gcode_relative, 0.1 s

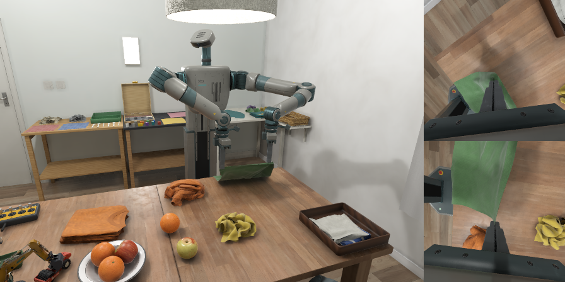R 550 -57 158, -1 0 -100, 100 1 -1, 2. L 551 216 163, -1 1 -100, 91 -40 -1, 1. Base. Camera 1722 -469 712, -91 28 -32, 29 96 0

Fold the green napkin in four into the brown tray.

T1 G91 G1 X9.8 Y-0.2 Z-6.0 A0.0 B0.0 C0.0 S0.0
T2 G91 G1 X10.1 Y-0.1 Z-6.0 A0.0 B0.0 C0.0 S0.0
